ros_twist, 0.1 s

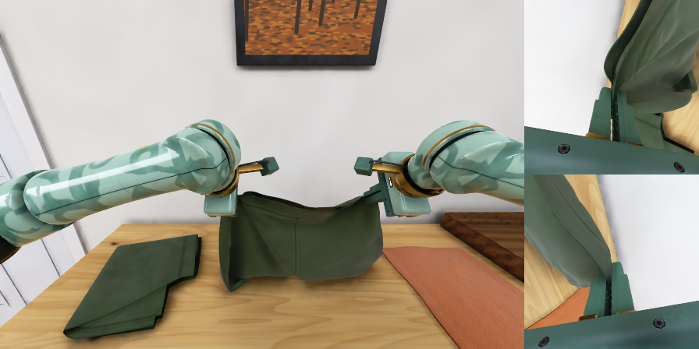R 609 -249 1078, 76 1 -65, 65 -1 76, 3. L 605 68 1080, 76 -2 -65, -65 0 -76, 4. Base. Head 0 20. Camera 222 0 1275, 94 0 -34, 0 -100 0

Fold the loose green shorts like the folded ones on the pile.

right_twist: {linear: {x: -0.112, y: -0.001, z: -0.123}, angular: {x: 0.00, y: 0.20, z: 0.00}}
right_gripper: {position: 0.000}
left_twist: {linear: {x: -0.108, y: 0.003, z: -0.117}, angular: {x: 0.07, y: 0.25, z: -0.02}}
left_gripper: {position: 0.000}
cmd_vel: {linear: {x: 0.000, y: 0.000}, angular: {z: 0.00}}
head: {pan: 0.00, tilt: 0.00}
